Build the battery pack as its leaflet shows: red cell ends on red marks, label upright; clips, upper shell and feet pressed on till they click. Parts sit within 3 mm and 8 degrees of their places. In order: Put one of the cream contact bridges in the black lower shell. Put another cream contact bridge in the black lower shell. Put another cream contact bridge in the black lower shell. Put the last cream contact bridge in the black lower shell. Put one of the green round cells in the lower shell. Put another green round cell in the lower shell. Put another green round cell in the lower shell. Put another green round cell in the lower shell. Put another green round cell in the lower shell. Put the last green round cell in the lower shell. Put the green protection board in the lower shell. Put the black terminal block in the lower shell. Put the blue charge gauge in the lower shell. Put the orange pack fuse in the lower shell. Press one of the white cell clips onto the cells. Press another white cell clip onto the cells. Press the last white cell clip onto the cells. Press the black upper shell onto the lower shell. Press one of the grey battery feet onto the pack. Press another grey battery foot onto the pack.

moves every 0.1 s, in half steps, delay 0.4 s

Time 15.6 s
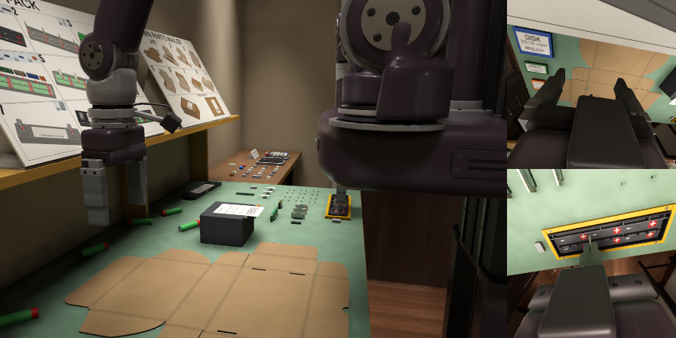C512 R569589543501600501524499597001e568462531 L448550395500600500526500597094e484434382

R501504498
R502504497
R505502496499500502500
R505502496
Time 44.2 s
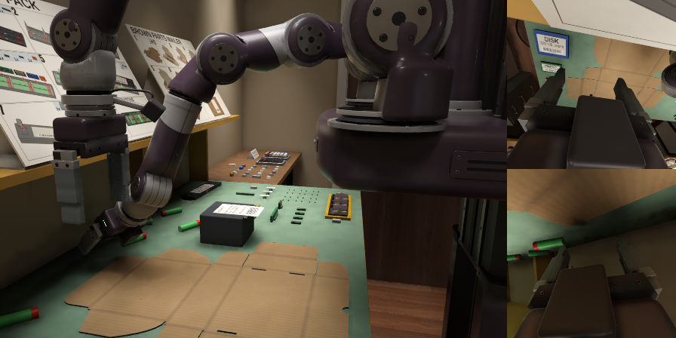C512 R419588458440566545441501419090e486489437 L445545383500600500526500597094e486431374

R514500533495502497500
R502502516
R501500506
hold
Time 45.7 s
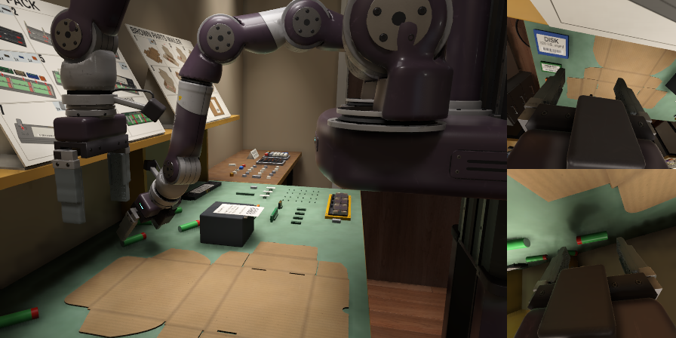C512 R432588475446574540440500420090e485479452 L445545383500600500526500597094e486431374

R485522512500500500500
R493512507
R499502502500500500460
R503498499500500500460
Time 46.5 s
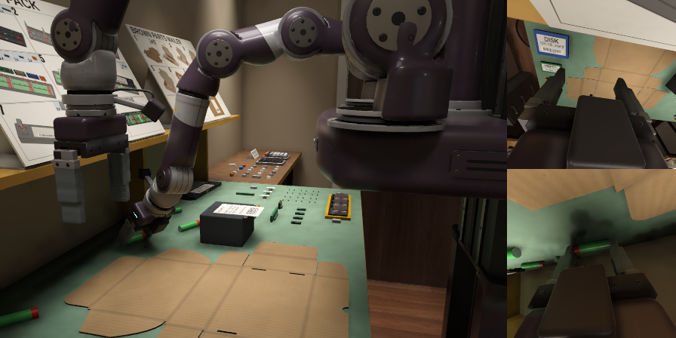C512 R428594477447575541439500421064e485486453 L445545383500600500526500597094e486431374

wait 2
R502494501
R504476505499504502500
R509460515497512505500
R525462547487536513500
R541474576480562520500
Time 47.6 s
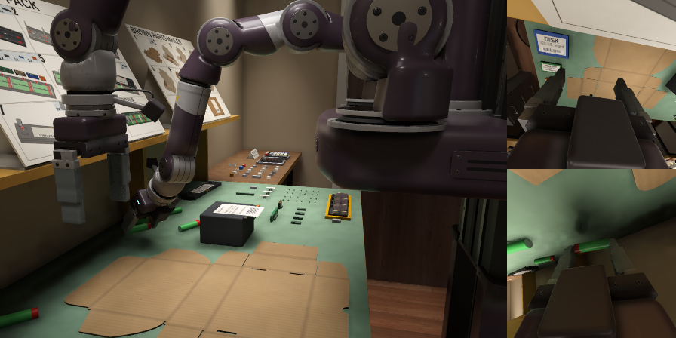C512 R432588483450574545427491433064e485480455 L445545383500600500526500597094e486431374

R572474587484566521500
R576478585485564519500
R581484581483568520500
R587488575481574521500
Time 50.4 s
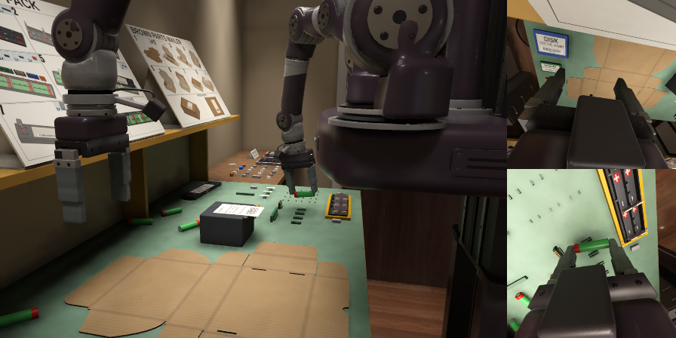C512 R543583545520598495581480445064e537462523 L446545383500600500526500597094e486431374

R580502513513586509500e580498509 Le500502500
R573502512512578508500
R555508507510558506500
R536512504508536503500
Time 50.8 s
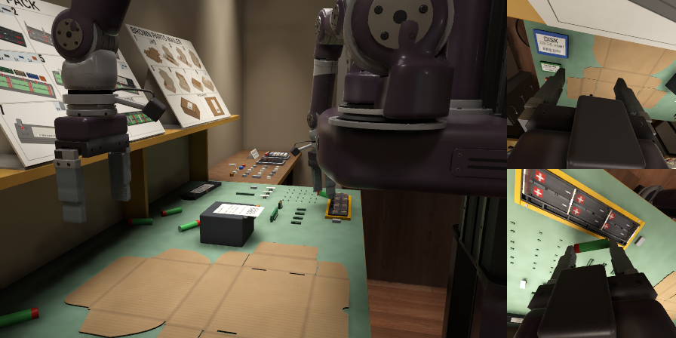C512 R559585548508599493531491405064e555462527 L446545383500600500526500597094e485431374

R517508499504518500500
hold
hold
hold
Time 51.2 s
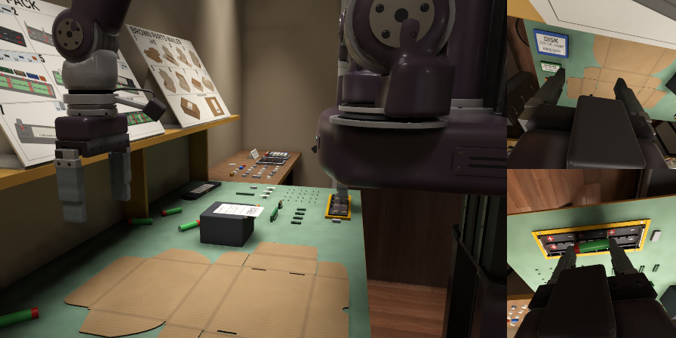C512 R572586550500600499481499402064e569462528 L446545383500600500526500597094e485431374

R501498498
hold
R501500498
R501504498
R501508498
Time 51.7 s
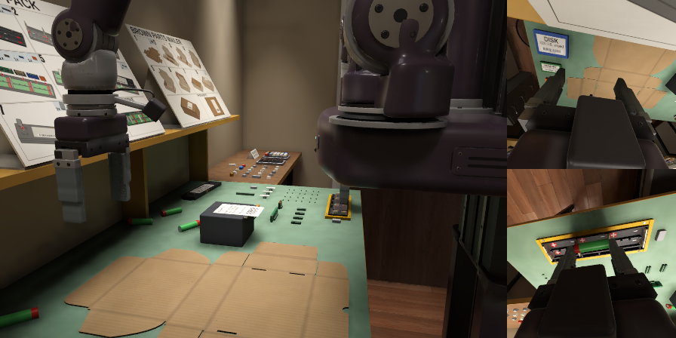C512 R574587550500600500477500403064e571463528 L446545383500600500526500597094e486431374

R501508498
R501508498
R500498496
hold
hold
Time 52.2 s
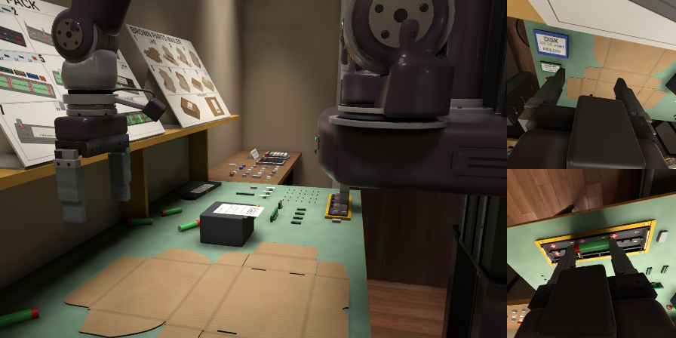C512 R574589551500600500477500403064e571465529 L446545383500600500526500597094e486431374

R501498498
hold
hold
hold
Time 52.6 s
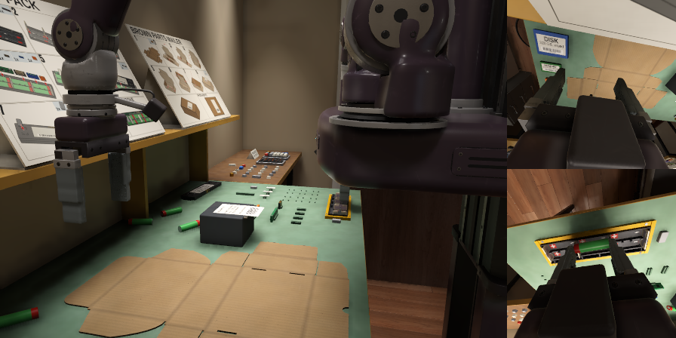C512 R574589550500600500477500403064e571465529 L446545383500600500526500597094e486431374

hold
hold
R499500497
R497500498
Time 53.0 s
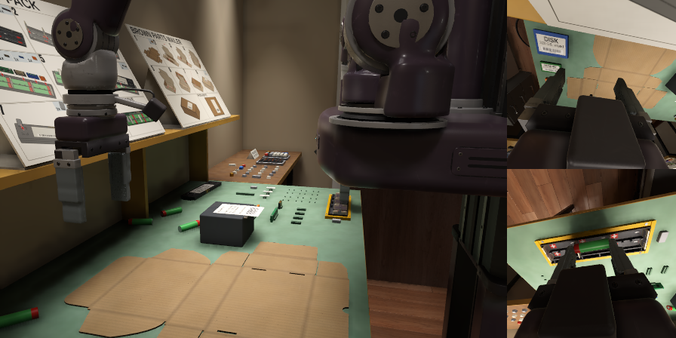C512 R574589550500600500477500403064e571465529 L446545383500600500526500597094e486431374

R498500496
R500500496
hold
R503500495
R504500498
hold
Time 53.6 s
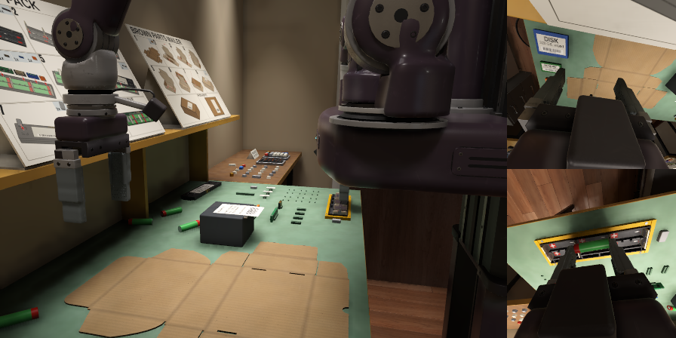C512 R573589550500600500477500403064e571465529 L446545383500600500526500597094e486431374

R503500499
R502500501
hold
R498500499
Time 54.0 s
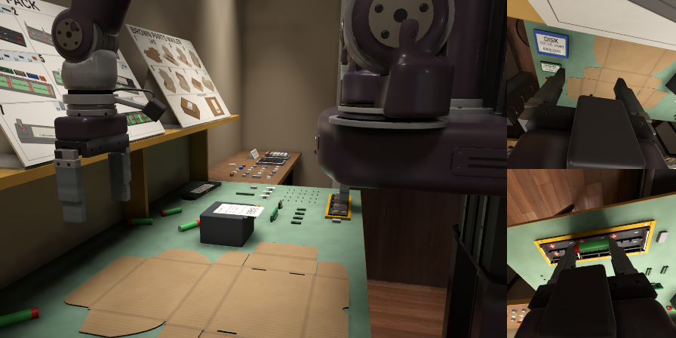C512 R574589550500600501477500403064e571465529 L446545383500600500526500597094e486431374

R499502497
R500502496
R500506496
R500510496
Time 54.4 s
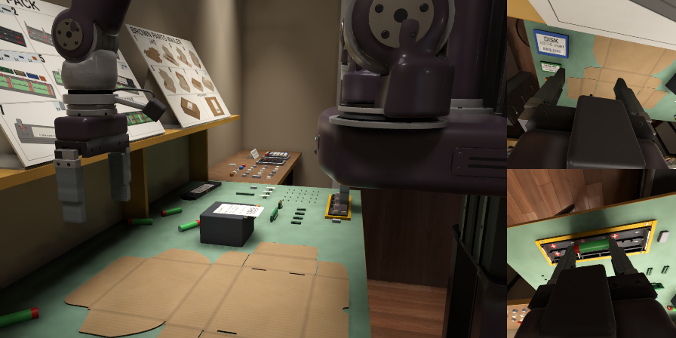C512 R574589551500600500477500403064e571465529 L446545383500600500526500597094e486431374

R501498498500500500500
hold
hold
R501498498
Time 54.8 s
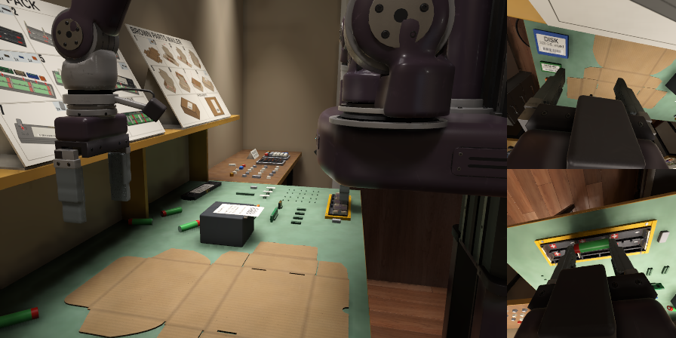C512 R574589551500600501477501403064e571465529 L446545383500600500526500597094e486431374

hold
hold
hold
hold
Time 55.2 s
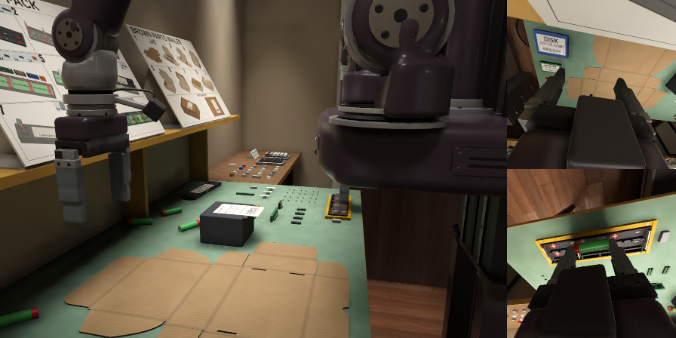C512 R574589551500600501477501403064e571465529 L446545384500600500526500597094e486431374

R499500497497500501500
R498500496
hold
R499500494
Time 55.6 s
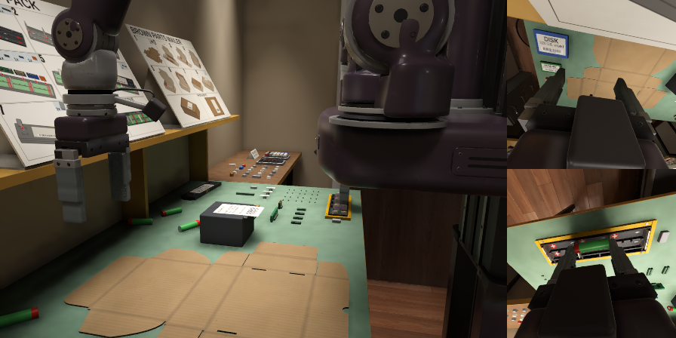C512 R574589551500600501477501403064e571465529 L446545383500600500526500597094e486431374

R502500494
R503500495
R505500496
R506500499
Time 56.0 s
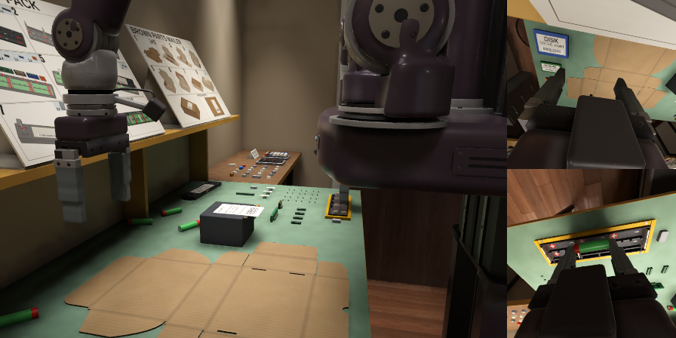C512 R573589550500600500477500403064e571465529 L446545383500600500526500597094e486431374

R503498502
R502498504
R499498502
R497498501
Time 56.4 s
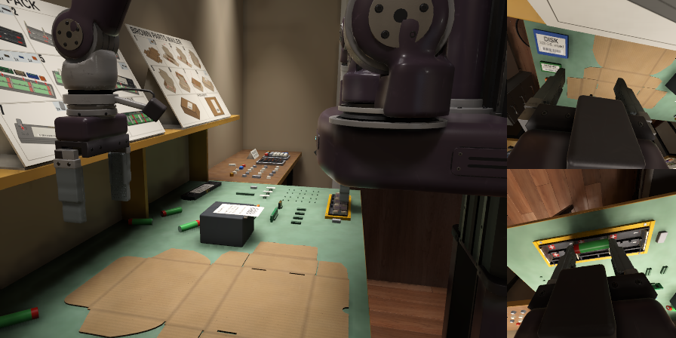C512 R574589550500600500477500403064e571465529 L446545384500600500526500597094e486431374

hold
R500498496
R500500496
R500504496
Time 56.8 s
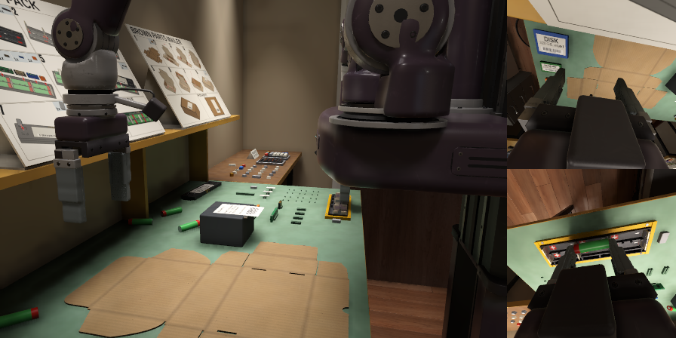C512 R574589551500600499477499403064e571465529 L446545383500600500526500597094e486431374

R501508498
R501508498
R501506498
hold
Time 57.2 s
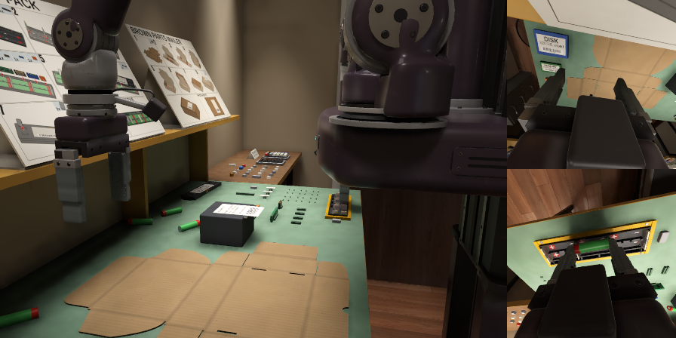C512 R574589550500600500477500403064e571465529 L446545383500600500526500597094e486431374

hold
hold
hold
hold
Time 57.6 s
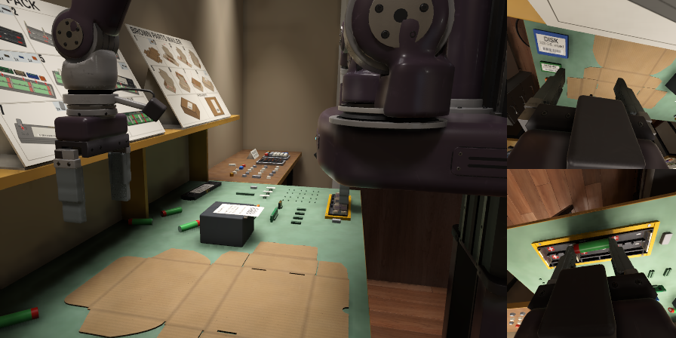C512 R574591550500600500477500403064e571467529 L446545383500600500526500597094e486431374

R502496497
hold
hold
hold
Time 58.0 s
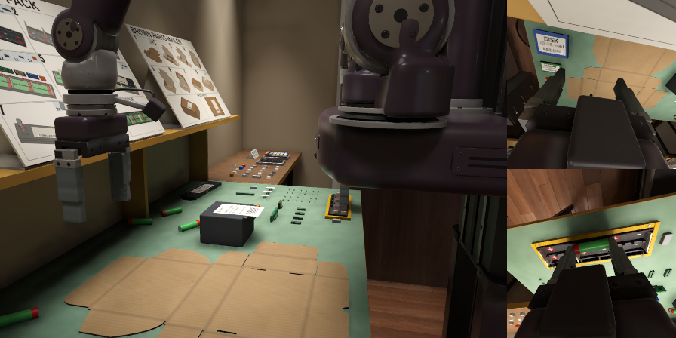C512 R574591550500600500477500403064e571467529 L446545383500600500526500597094e486431374

R499498497500500500510
R499498497500500500508
hold
hold
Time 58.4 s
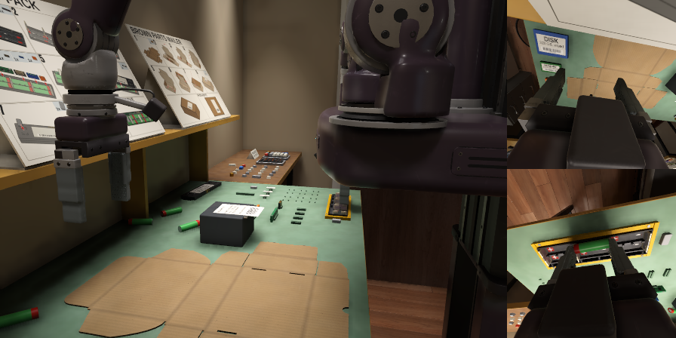C512 R574591550500600500477500403064e571467529 L446545383500600500526500597094e486431374

hold
hold
hold
R487492499506498499500
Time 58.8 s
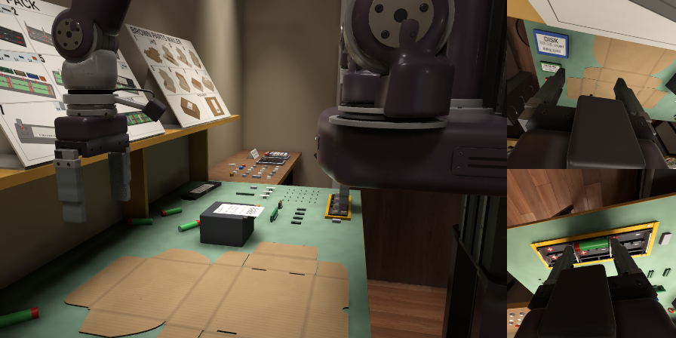C512 R573591550500600499477500403072e571467529 L446545383500600500526500597094e486431374

R468482498512496500518
R451480499518494502500
R444486498518490502500e460492470 Le500498500
R442492498518486502500
R440492497519484503500
R441492495517478506500
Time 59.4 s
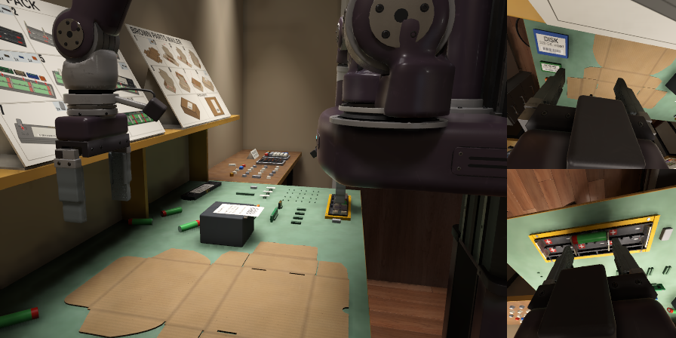C512 R569589550500600505478505402088e569465529 L446545384500600500526500597094e486431374

R441492493515470510500
R439492492514464511500e491530418 Le500498500
R434494491513458513500
R430494491512450515500e494516468
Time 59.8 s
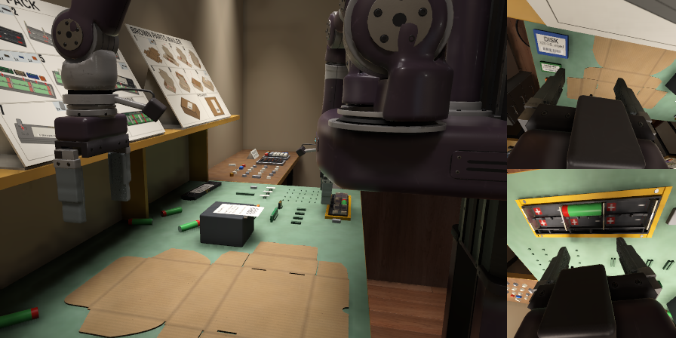C512 R557588550498598518488518402090e560465518 L445545384500600500526500597094e485431374

R425490490511444516500e493506493
R421488490510436518500e493504507
R413488484510424518500e488508519
R409486482509414515500e478500534
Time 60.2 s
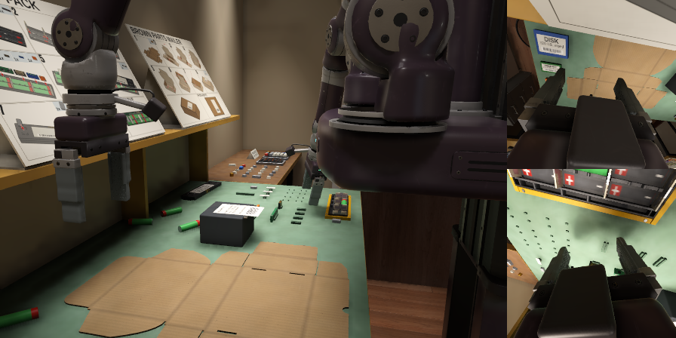C512 R544587548485596525513527405090e557471501 L445545383500600500526500597094e485431374

R411486483511412509500e471500538
R415488481513412506500e464506529
R419490481515412503500
R424490482517410499500
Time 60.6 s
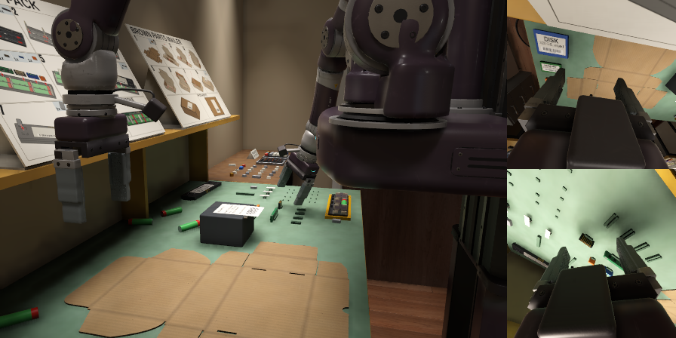C512 R527586545463591518553536423090e555472501 L446545383500600500526500597094e485431374

R427492484519410496500
R427498484523412491500
R428500487525414487500
R428504487529414485500
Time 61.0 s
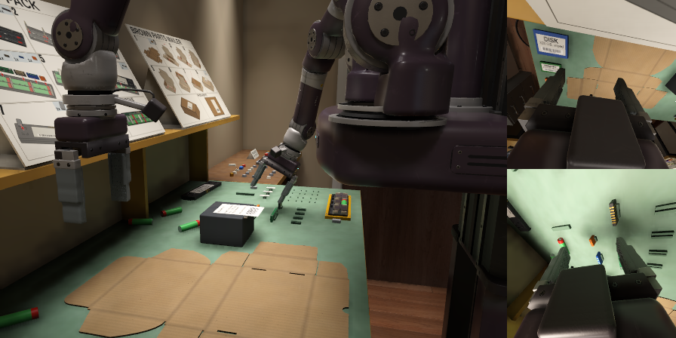C512 R509584542455589500586543473090e547473507 L445545384500600500526500597094e485430374

R428506487534414484500
R428510490540418485500
R430510491542426487500
R439514494537438491500
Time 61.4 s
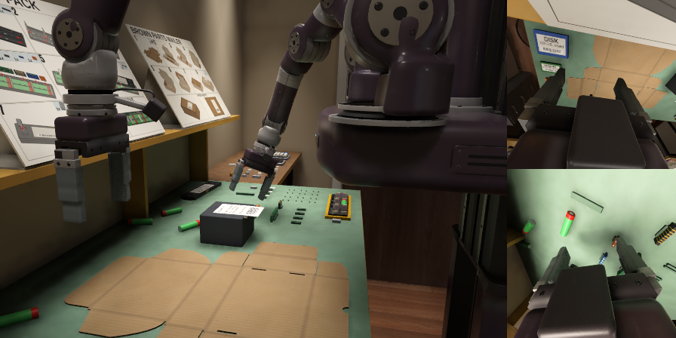C512 R494584539466593489586536536090e536475508 L445545383500600500526500597094e485430374

R456516495528458494500
R476516497518478497500
R491508499
hold
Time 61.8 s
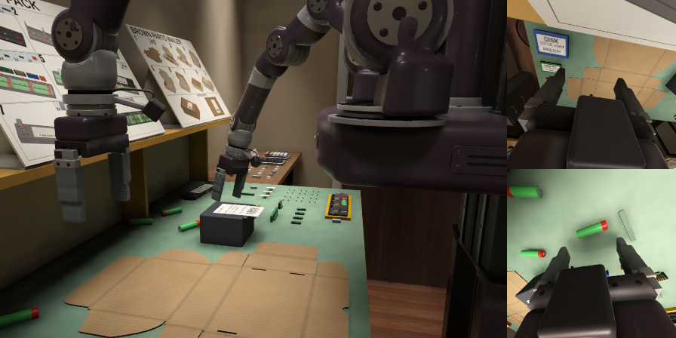C512 R479587538480598500552510585090e522477504 L445545383500600500526500597094e485430374

hold
hold
hold
R508504510500502500500
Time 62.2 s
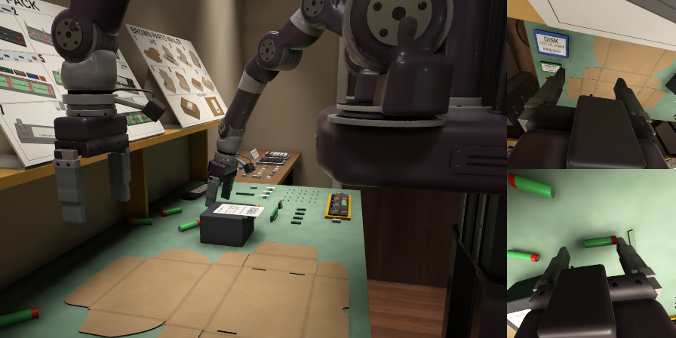C512 R474590538481598508539500592090e517480500 L445545383500600500526500597094e485430374

R513512520500506500496
R511518519
R504520512
R500512504502502501500
hold
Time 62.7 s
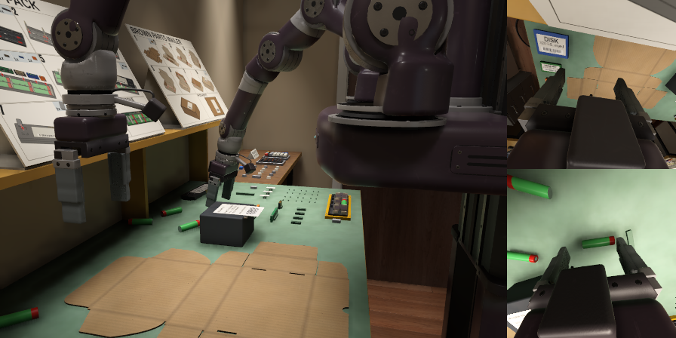C512 R475591539481598508540500592087e517481501 L445545383500600500526500597094e485430374

R502498497
hold
hold
R501498498500500500460
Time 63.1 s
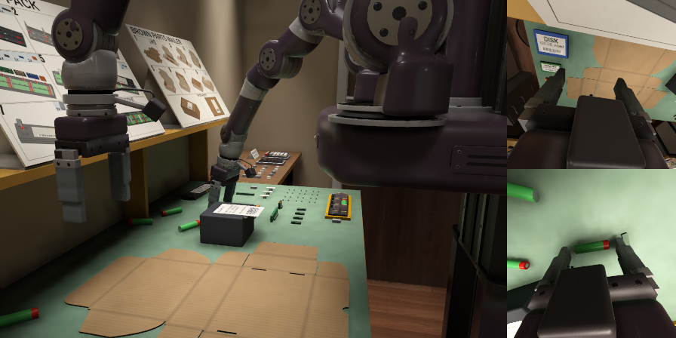C512 R476594542481598509542500591086e518485503 L445545383500600500526500597094e485430374

R501498498500500500460
R501498498500500500460
R501498498500500500490
R501498498500500500490
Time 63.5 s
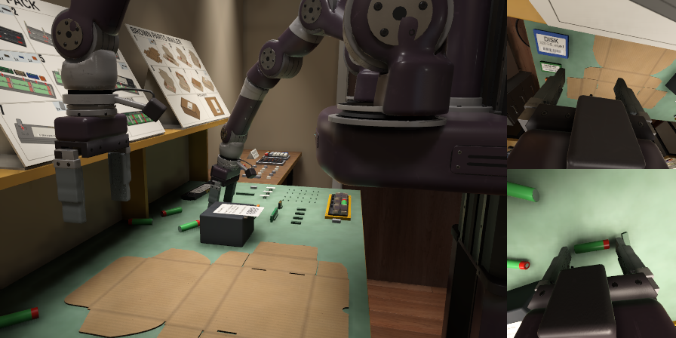C512 R476594541481598509542500591083e518485503 L446545383500600500526500597094e485430374

R502498497500500500490
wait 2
R503494499
R507478500498498499500
R518460497498496496500
R553460496495490490500
R589472495489484484500e534468510
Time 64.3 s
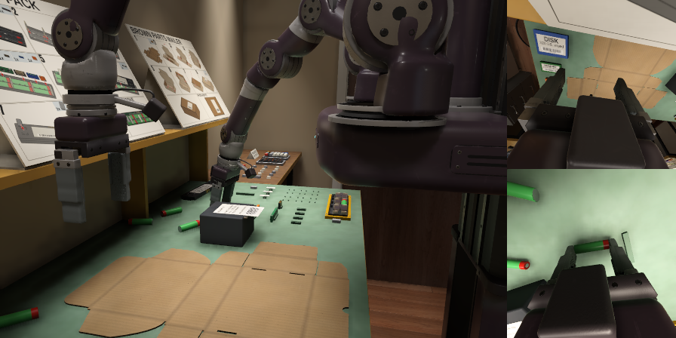C512 R476594541481598509542500591064e518485503 L445545383500600500526500597094e485430374

R610480495489480481500 Le506508499
R615482495489482481500
R614486493489484484500
R612488492490484486500
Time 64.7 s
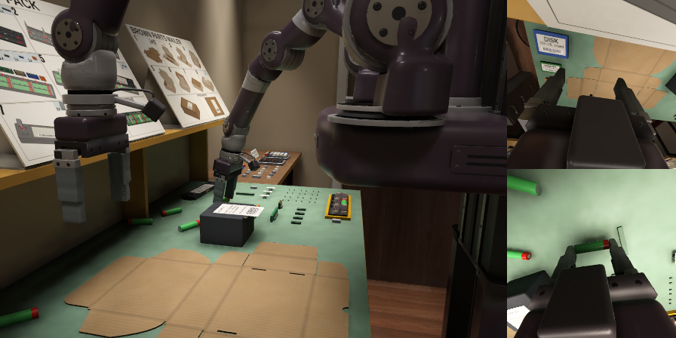C512 R480589541484599507539500592064e520479503 L445545383500600500526500597094e485430374

R614494490492486490500
R614496490494488491500
R615496488495490492500
R616498486498492496500
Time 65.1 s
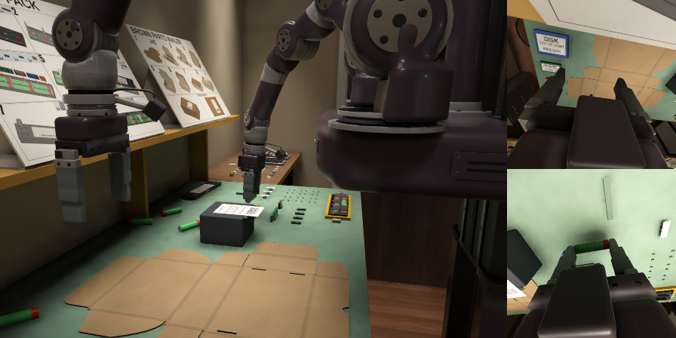C512 R503585540495600497527504596064e529473505 L446544383500600500526500597094e486431374

R616498486
R613498487
R614496485504502498500
R612498484507506500500
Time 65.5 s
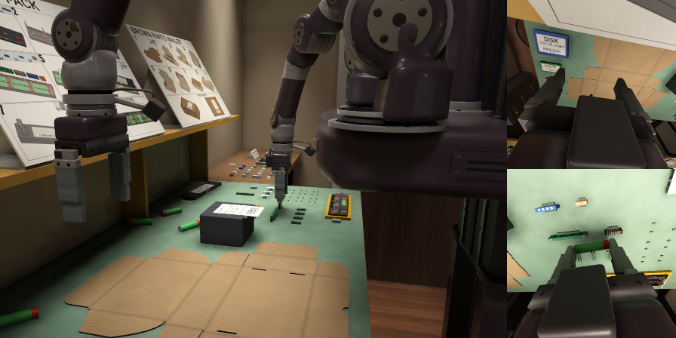C512 R526584538501600492519508598064e540469508 L446545383500600500526500597094e486431374

R607500486510508499500
R597504486510508499500
R571510489508506498500
R542514494
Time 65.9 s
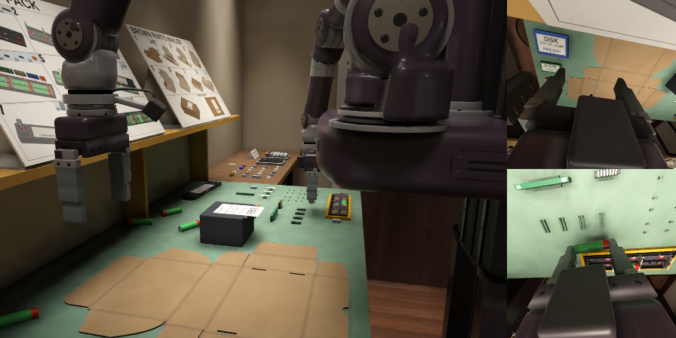C512 R549584536500600493517507598064e554465508 L446545383500600500526500597094e486431374

R519512496
hold
hold
hold
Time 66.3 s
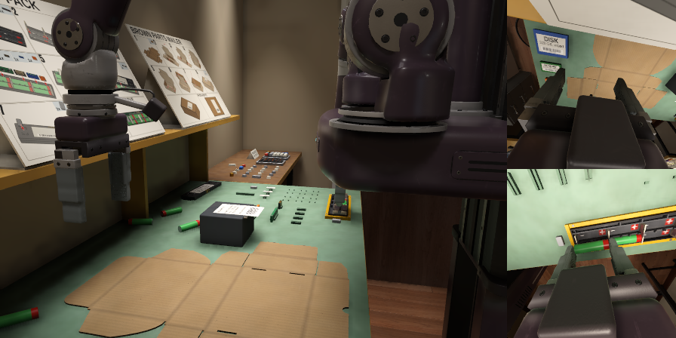C512 R568586533499600499522501597064e566464506 L446545383500600500526500597094e485431374

hold
R503502499502502501500
R502506501
R500508500
